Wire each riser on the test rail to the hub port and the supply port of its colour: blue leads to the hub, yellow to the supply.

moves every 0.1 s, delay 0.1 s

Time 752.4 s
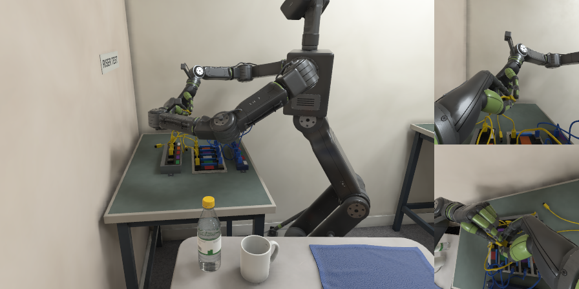C520 R465583577530556423416554506016t514530624i524562626m506561626r490543556l478541551e538549652 L463581570558549566534558427000t515465625i516443626m507456566r491459557l479460552e507573486

Rt501493500i500507500m500508500r500498504l500500503
Rt501496500i500505500r500499503l500499503
Rr500498506l501498506 L502498500m500499498r500499499l500499499
R501498502t500501500r500499504l500499504
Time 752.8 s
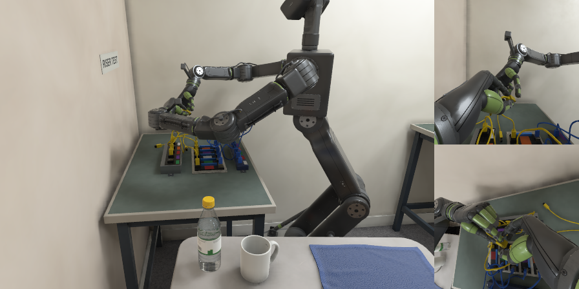C520 R465583577530556423416554506029t515525624i524568626m506568626r490541560l478540554e538549652 L463581570558549566534558427001t515465625i516443626m507456564r490458556l478458551e507573486

R499494507l500500503
R496488514r500500502l500500502
R494484520r500500502
R495483523r500500502 L500499501499500501500
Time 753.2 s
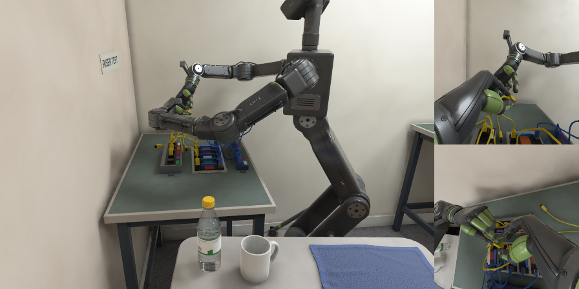C520 R462579582530556423416554506028t515526624i524568626m506569626r490540564l478540558e538547653 L463581570558549566534559427001t515465625i516443626m507455563r490458556l478458551e507573485

R500482525r500500502l501500501 L493498502493501505500
R506481526r500500502 L485497504487501510500
R510481526 L477503506481501516500
R510481527 L473512507477501519500
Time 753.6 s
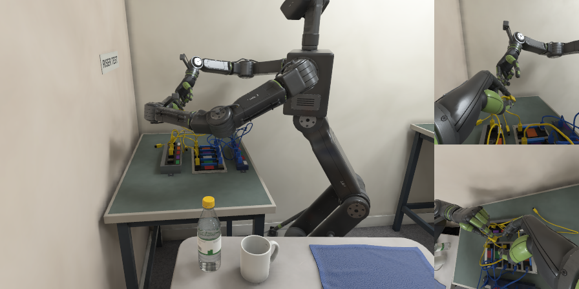C520 R463572593530556423416554507028t515526624i524568626m506569626r490540566l479539559e541544658 L456582571551566555526549417001t515465625i516443626m507455563r490458556l478458551e502566490

R508483523500499501500 L472518507475501521500e483467527
R507487516 L475522506475501521500e486472527
R505493508 L478526505475501521500e491478525
L483527505476501520500
